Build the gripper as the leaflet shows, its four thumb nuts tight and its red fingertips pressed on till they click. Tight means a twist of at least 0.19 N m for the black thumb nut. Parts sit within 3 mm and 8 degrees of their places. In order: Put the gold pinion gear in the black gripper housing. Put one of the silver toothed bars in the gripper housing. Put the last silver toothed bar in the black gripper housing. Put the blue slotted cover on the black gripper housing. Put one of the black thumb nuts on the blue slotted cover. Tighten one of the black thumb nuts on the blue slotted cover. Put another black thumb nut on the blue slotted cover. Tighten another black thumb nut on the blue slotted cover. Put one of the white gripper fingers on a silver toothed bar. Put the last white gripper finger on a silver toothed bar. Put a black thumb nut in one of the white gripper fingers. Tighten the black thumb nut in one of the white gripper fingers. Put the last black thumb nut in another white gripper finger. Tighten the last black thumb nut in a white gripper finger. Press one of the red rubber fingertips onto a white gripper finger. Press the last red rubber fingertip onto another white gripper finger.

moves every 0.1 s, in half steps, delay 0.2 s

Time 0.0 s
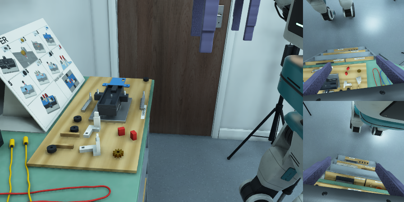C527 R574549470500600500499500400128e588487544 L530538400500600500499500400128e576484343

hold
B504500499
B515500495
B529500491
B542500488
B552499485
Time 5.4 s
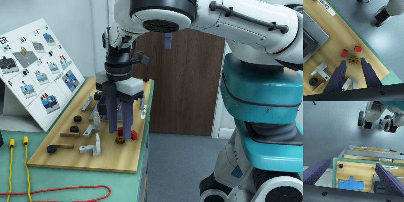C527 R519568509500600500489500401128e565505569 L482609412500600499580500440042e506509348

L502500499500500500500
hold
hold
L500518500500502500500
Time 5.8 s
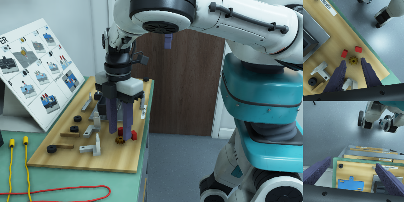C527 R519568509500600500489500401128e565505569 L482609412500600500580500441042e506510348

L500532500500504500500
L500526500
L500510500
L500502500
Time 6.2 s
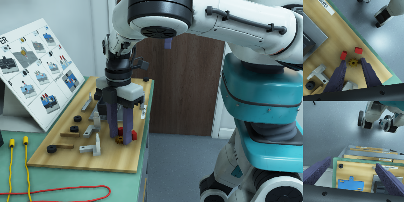C527 R519568509500600500489500401128e565505569 L482613412500600500579500439042e505511349

hold
L500500500500500500460
L500500500500500500460
L500500500500500500460
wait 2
L500500500500500500472
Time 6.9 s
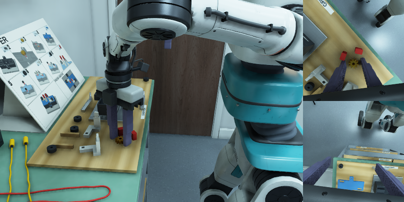C527 R519568509500600500489500401128e565505569 L482614412500600500579500439042e505512349

hold
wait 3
L499476503500502500500
L498450508500506500500
L492438529500520500500
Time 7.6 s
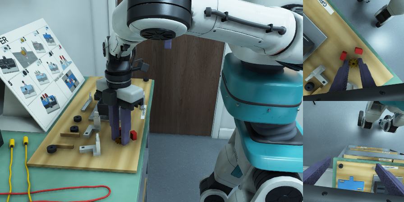C527 R519568509500600500489500401128e565505569 L483613412500600500579500439027e505512349

L487436554500536500500
L479446581500552500500
L473462601500564500500e475494590
L472478611500570500500
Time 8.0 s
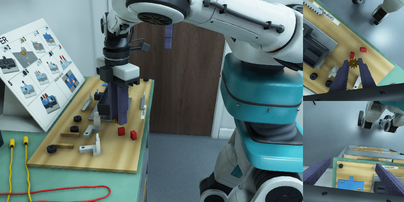C527 R519568509500600500489500401128e565505569 L480600421500600500565500424027e505507353

L472488614501572502500
L473498606501564502500
L476504595501550502500
L481510570501534502500
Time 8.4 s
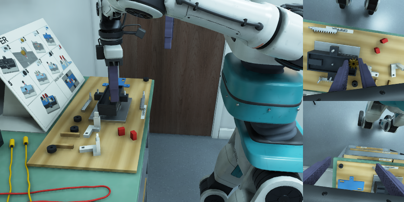C527 R519568509500600500489500401128e564504569 L474595445501600500517500401027e499509374

L487512542501520502500
L492508517
L498504504501502502500
hold
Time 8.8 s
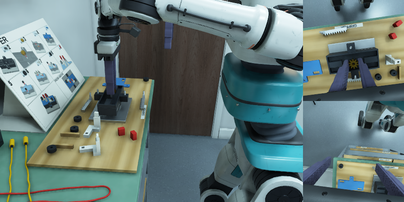C527 R519568509500600500489500401128e565504569 L470597459501600500494500400027e499515390

hold
hold
L501502497
L501504497
L500508500
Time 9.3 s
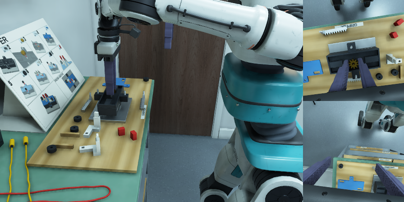C527 R519568509500600500489500401128e565504569 L470597459500600500494500400027e499515391

L500510500
L500510500
L500510500
L500510500
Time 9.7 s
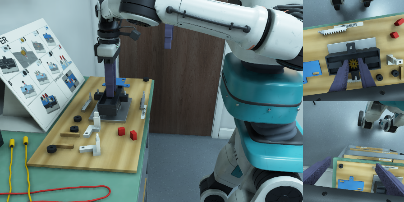C527 R519568509500600500489500401128e565504569 L470599459500600500494500400027e498516391

L500510500
hold
L500502500
hold
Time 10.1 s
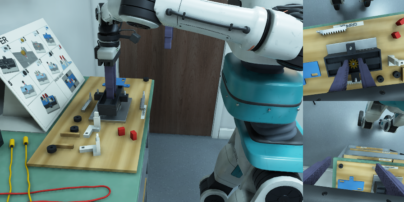C527 R519568509500600500489500401128e565504569 L470601459500600500494500400027e498517391

hold
L500500500500500500510
L500500500500500500507
hold
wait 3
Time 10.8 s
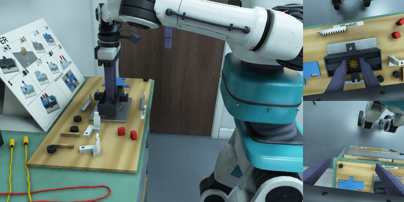C527 R519568509500600500489500401128e565504569 L470601459500600500494500400036e498518391

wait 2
L500476500500498500500
L501450494500492500500
L500426478500474500500e509450477
L502412458500454500500
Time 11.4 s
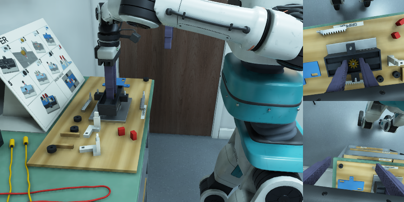C527 R519568509500600500489500401128e565504569 L470599459500600500495500400034e498517391

L501416432500438500500
L503430412500428500500
L503446398499422498500
L503458391499416498500
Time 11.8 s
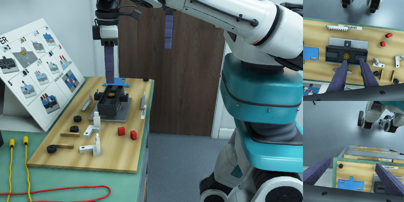C527 R519568509500600500489500401128e565505569 L471582450499600500527500404034e501505381

L502468386502412499500e535466408
L503476384502410499500e541470409
L503482384499412498500
L502488382499414498500
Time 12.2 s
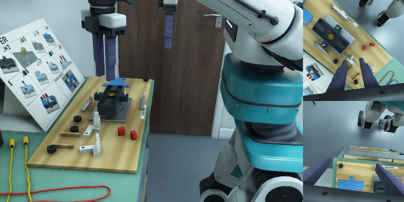C527 R519568509500600500489500401128e565505569 L471572426499600501579501439034e508496360

L502492382499418498500
L503494384499424498500e551500428
L503496391499434498500e548508435
L502498403499446498500e537528440
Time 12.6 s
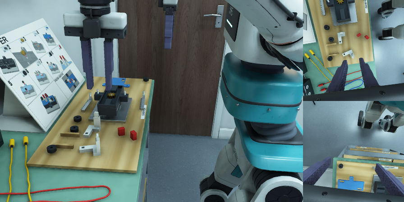C527 R519568509500600500489500401128e565504569 L472568400499600501600501501034e518494340

L501500428497464499500e525528455
L501502454497480499500
L500500478497492499500
hold
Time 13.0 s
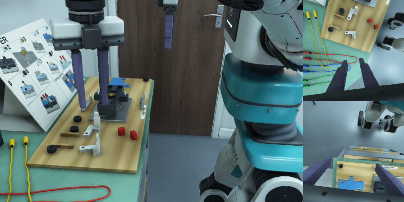C527 R519568509500600500489500401128e565504569 L473568379500600501591500541034e527499327

hold
L500500500500500500500
hold
hold
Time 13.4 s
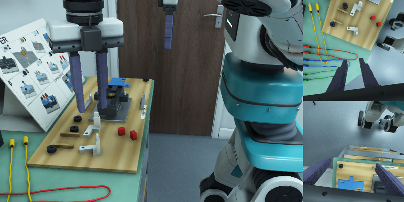C527 R519568509500600500489500401128e565504569 L473568376500600500589500545034e528499325

hold
R501500504500502500500
R499498510500504500500
R498498516501506502500e514498503
R498498518499510503500e519500504
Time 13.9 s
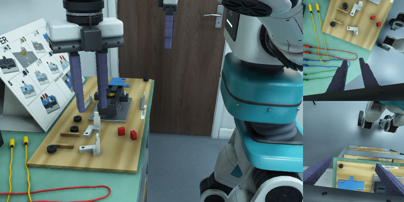C527 R519568509500600500488500401128e565505569 L473568376500600500589500545034e528499325

R498498523499512503500e523502506
R499498527498512501500e526502507
R500498529498514501500e529504508
R501498531499516503500e532506508
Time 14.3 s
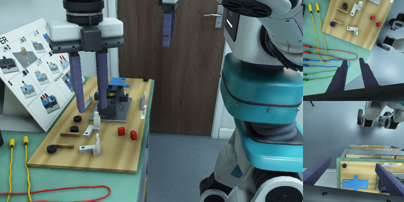C527 R519567513498600500482500402128e569505570 L473568376500600500589500545034e528499325

R500498533497518502500e535510510
R501500535495518503500e538516511
R501502535495518503500e538520511
R504504531492518503500e537524509
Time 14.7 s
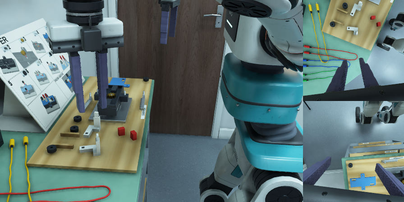C527 R519567520497600498470497405128e576507572 L473568376500600500589500545034e528499325

R503508527489520502500e537530509
R502510525489518502500e533536510
R501512521487516502500e529538508
R500516512485516503500e525542505
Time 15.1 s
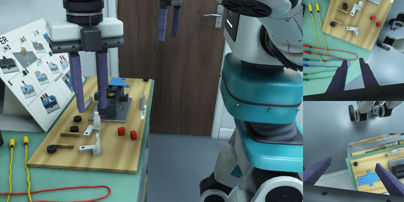C527 R519568527494599491456489411128e585513575 L473568376500600500589500545034e528499325

R498518504484514501500e516550506
R493520497484510501500e508550505
R491522489482508502500
R489522479481506500500e494554502 L500502500
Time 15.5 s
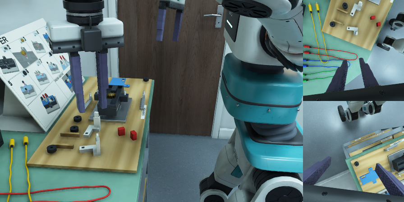C527 R519571530491598480446479419128e590523577 L473568376500600500589500545034e528499325

R485522469483502499500e483548499
R479518461484498501500e475550498
R479518454483494499500e469552496
R478516448484490501500e460546493
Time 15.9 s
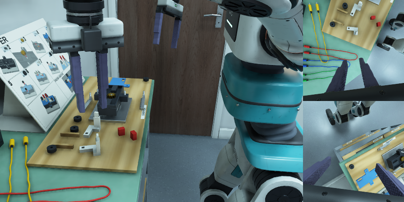C527 R516576526489594467443467425128e589536577 L473568376500600500589500545034e528499325

R476512442487488502500e450540489
R476508437490486499500e439530487
R476504434493484500500e436522487
R479502435496482501500e435512485
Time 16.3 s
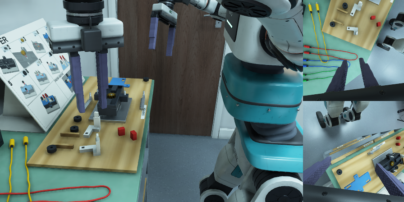C527 R512580514492589456448458425128e580546575 L473568376500600500589500545034e528499325

R483502437498480501500e436506482
R484500439504480502500e436496482
R488500441507480503500e434486479
R489498447509480503500e434480476
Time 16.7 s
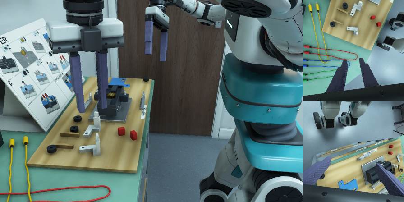C527 R507580500499588452459456420128e565550571 L473568376500600500589500545034e528499325

R489498454511480502500e440472477
R491500461514482503500e444466477
R493500467515484505500e448462474
R493500474517484504500e453460476
